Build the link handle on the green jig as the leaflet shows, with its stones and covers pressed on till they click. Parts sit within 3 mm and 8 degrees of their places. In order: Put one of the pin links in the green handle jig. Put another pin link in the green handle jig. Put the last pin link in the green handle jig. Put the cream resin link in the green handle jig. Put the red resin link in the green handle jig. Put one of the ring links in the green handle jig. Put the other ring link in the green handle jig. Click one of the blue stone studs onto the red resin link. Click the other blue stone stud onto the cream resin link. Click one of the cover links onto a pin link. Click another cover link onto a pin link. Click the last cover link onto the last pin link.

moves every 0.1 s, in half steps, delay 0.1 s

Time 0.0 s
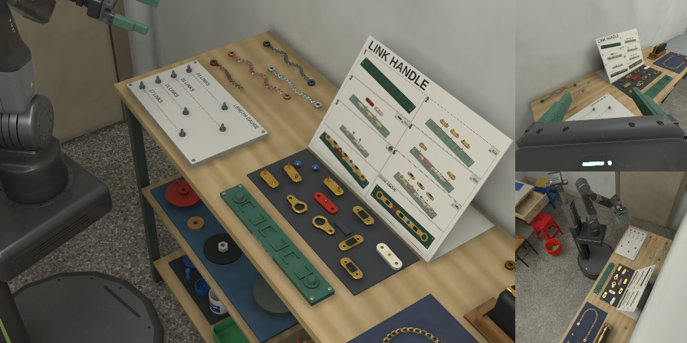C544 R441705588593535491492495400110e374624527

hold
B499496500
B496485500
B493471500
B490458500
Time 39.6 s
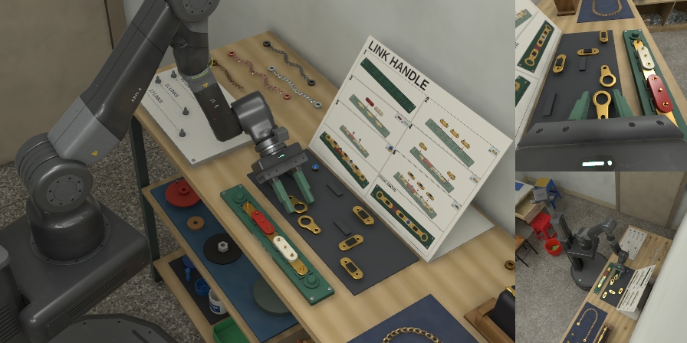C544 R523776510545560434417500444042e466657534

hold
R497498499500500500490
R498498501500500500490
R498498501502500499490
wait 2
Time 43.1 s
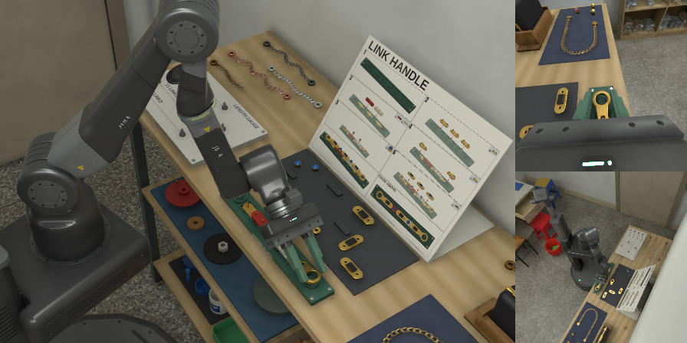C544 R527770459542561433415500447033e471650493

R498510501
R498508501
hold
R498500501
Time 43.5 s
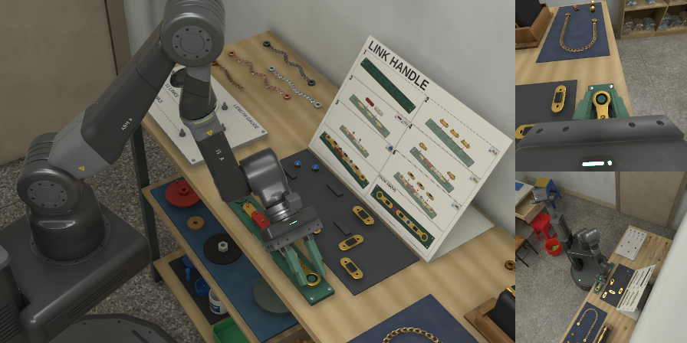C544 R527773459542561433415500447033e473651493

hold
hold
R498498501500500500510
R498498501500500500509
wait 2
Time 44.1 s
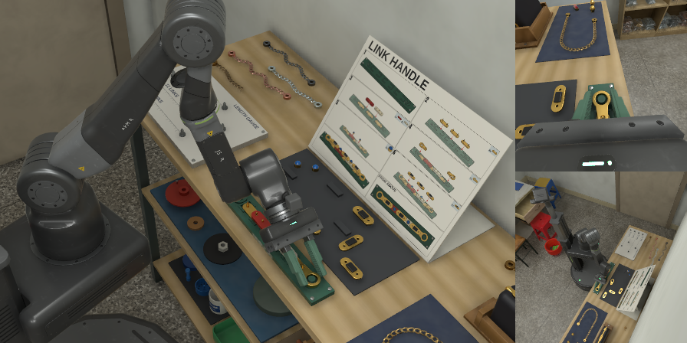C544 R527773459542561433415500447042e473652493

hold
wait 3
R497478510
R498460524499498498500
R497466555499494498500
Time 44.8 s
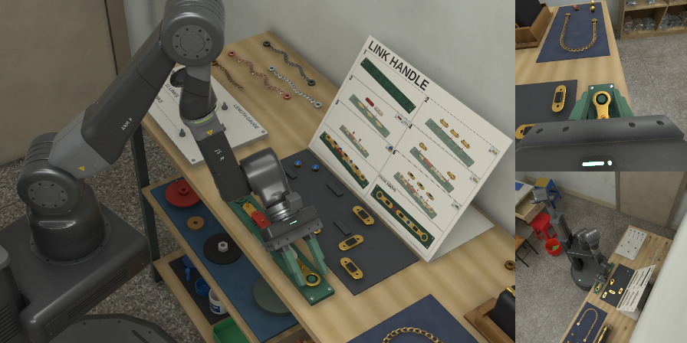C544 R527771460542561433415500447042e471650494

R496484582500490500500
R497494597498488501500
R497498597498488501500
R497500597500490500500
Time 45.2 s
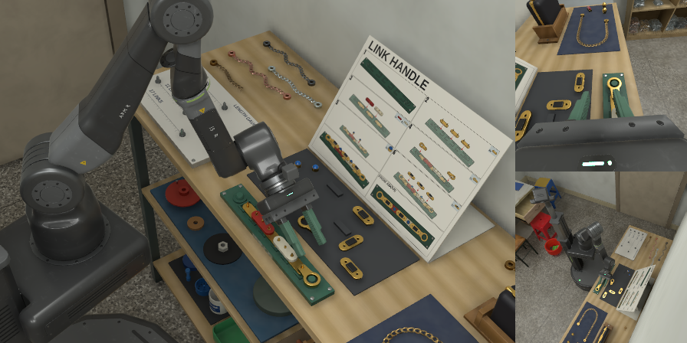C544 R526767476547560435419500442042e466647505

R496500593499490498500
R497506578499490498500
R497514556500494500500
R498516530500496500500
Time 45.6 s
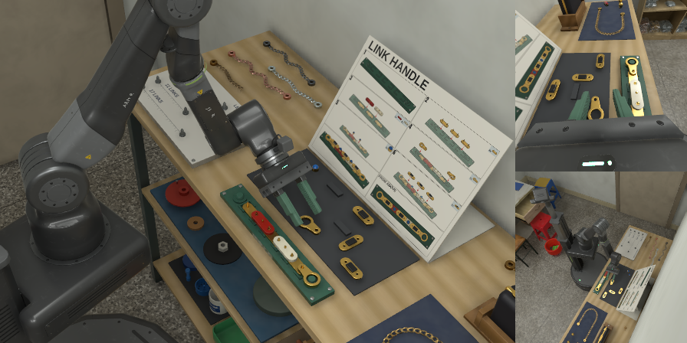C544 R526767496552560439424500435042e464648518

R499514513
R497508503
R498502501
hold
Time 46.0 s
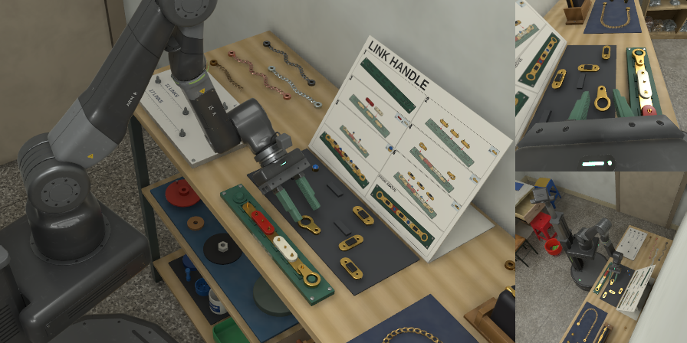C544 R526771500553559440425500434042e466651522

hold
R497514499
R497530499
R499526498
R499514498
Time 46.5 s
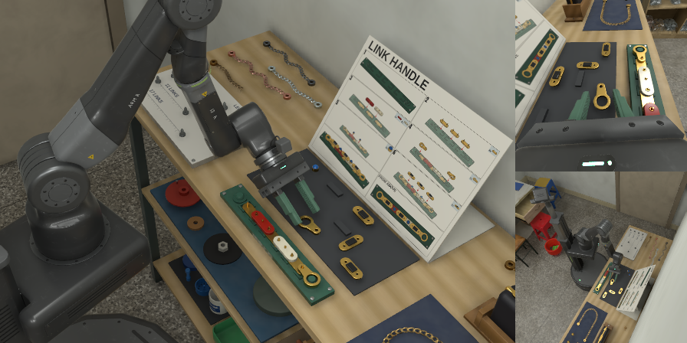C544 R526774500553560440425500434042e468653522

R497504499
hold
hold
R498500501500500500460
R498500501500500500460
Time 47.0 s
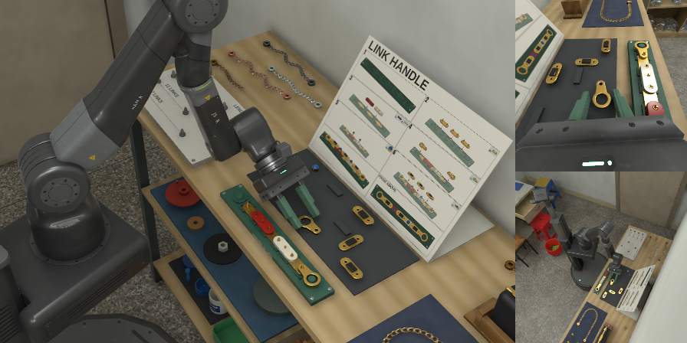C544 R526776500553560440425500434042e470655523

R497498499500500500460
R497498499500500500467
hold
hold
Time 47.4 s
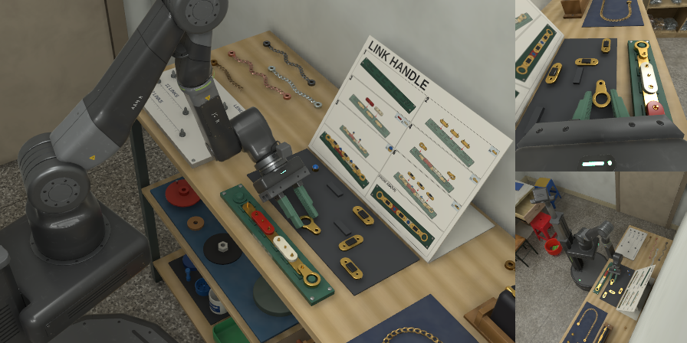C544 R526776500553560440425500434033e470655523

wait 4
R492472503
R483450506500502500500
R456450518500506500500
R431464532500508500500
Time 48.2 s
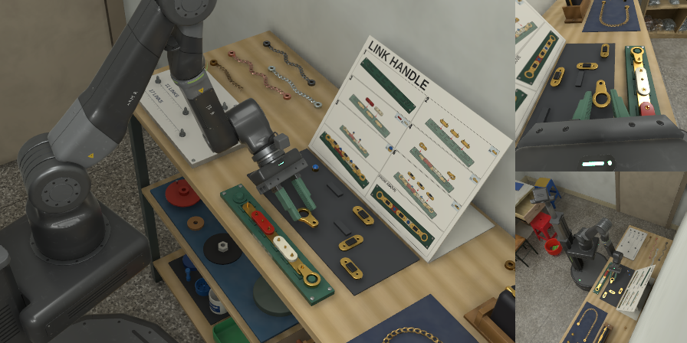C544 R523770501552560439424500435033e465651522

R416480539500510500500
R414492538500512500500
R412500539500512500500
R414502538500510500500
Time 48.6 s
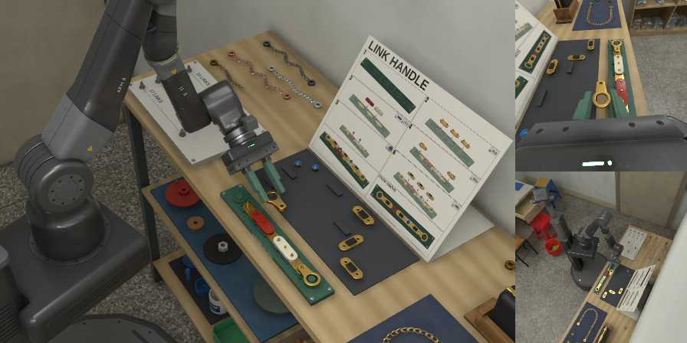C544 R505766509548560436420500441033e453646530

R426502531498508501500
R444506523498508501500
R467512514500506500500
R484512508
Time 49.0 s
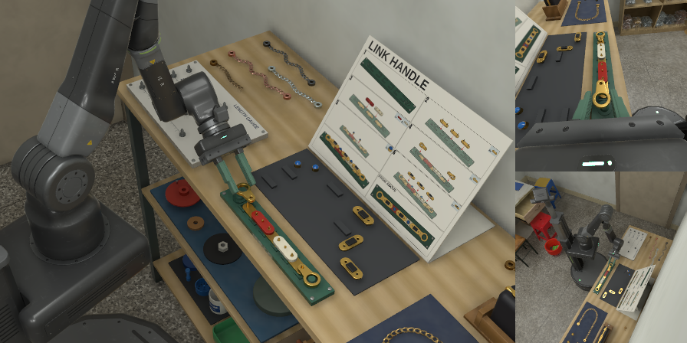C544 R491767516544559433416500445033e444645540

R494508502
R497502499
hold
hold
hold
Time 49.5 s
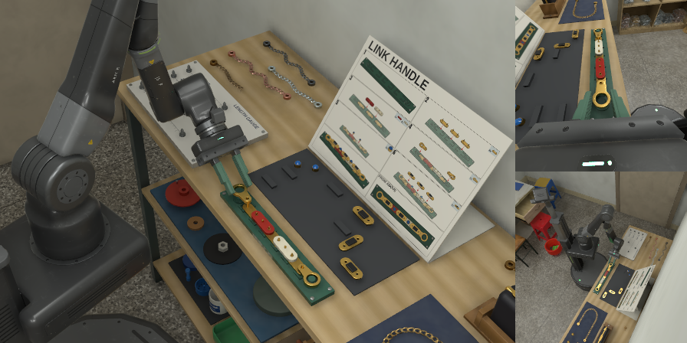C544 R490769516544559432416500446033e444646542

hold
R499500498
hold
R500500500
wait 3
R499500498
R499500498500502500500
R499504498
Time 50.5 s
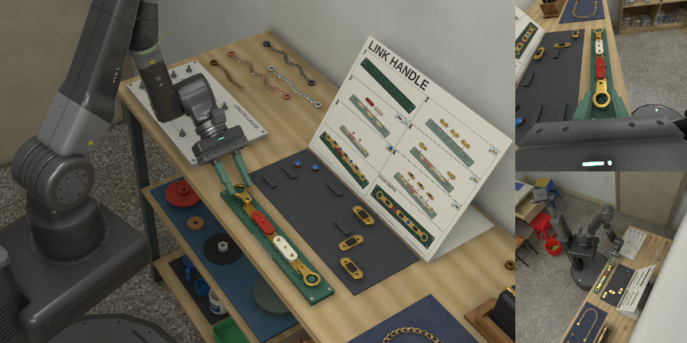C544 R490769516544559432416500446033e444647542

R499508498
R497508499
R497508499
R497510499
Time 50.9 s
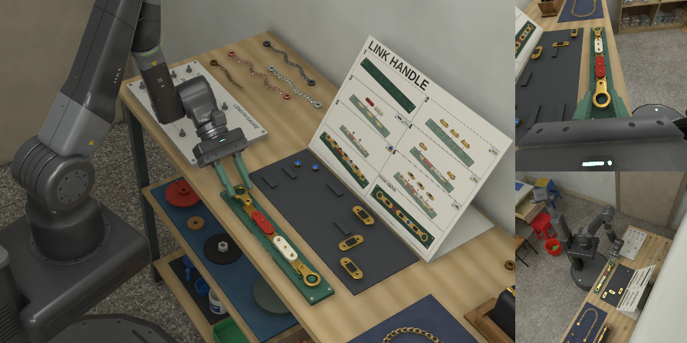C544 R490770516543559432416500447033e445648543

R499512498
R499510498
hold
hold
